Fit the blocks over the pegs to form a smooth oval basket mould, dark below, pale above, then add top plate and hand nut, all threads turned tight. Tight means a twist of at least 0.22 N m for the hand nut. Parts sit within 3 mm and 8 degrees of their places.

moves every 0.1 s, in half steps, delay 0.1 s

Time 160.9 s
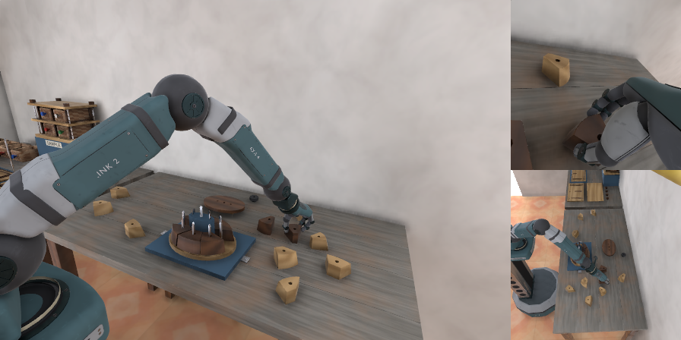C520 R536620443490596525592500538041t515518624i524573625m506575625e466513371

R498500505481472489500
R497500504481472489500
R497500504483472488500
R497500504485472487500
R497500504485472487500
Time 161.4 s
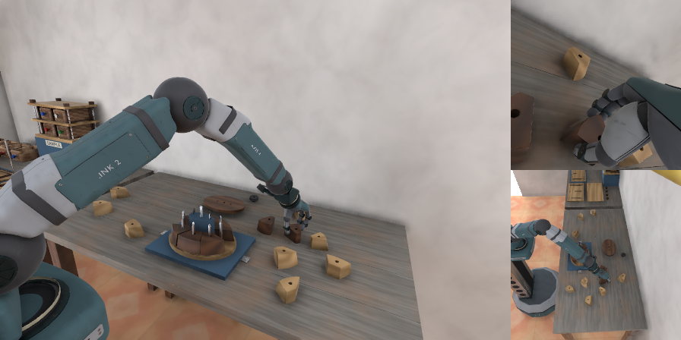C520 R536620443496600505579500561041t515518624i524573625m506575625e466514372

R497500504485472487500
R497500504486470485500
R496500502488472484500
R496500502488474484500
R496500502490476485500
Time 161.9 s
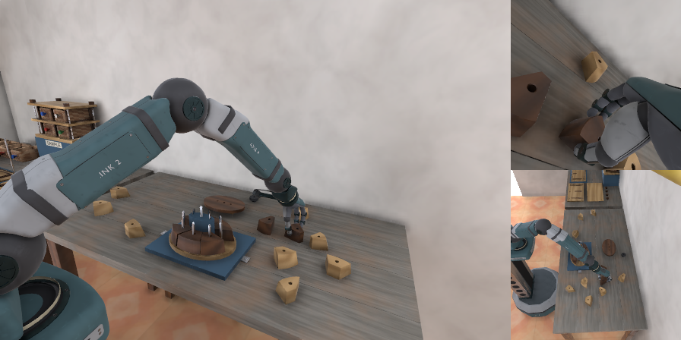C520 R536620443510599493560500580041t515518624i524573625m506575625e465514373

R497502499492482488500
R499500498494488492500
R500500500t501507499i499497499
R500500500499498498500
hold
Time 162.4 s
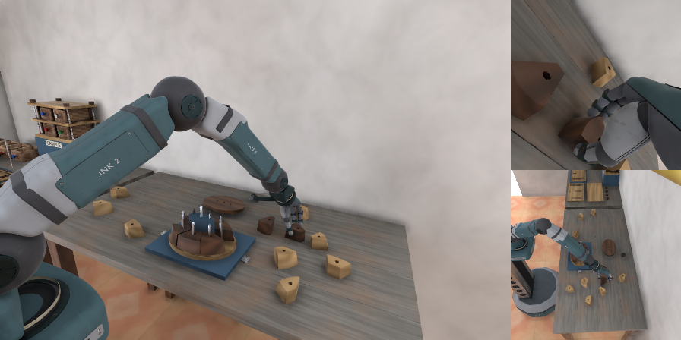C520 R536620443520597489548500588041t515518624i524573625m506575625e465514373

hold
Rt501503500i499498500m500498500
Rt499500500i500499500m500499500
Rt500498500i500502500m500502500
Rt500496500i500504500m500504500
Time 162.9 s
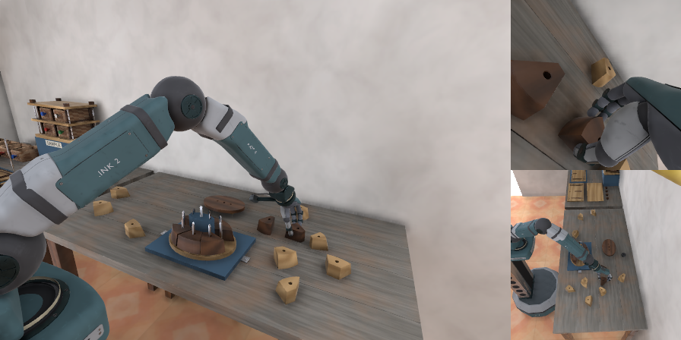C520 R536620443521597489547500588042t516517624i524574625m506575626e465514373

Rt500494500i500508500m500507500
R500500500
Rt500497500
Ri499501500
hold
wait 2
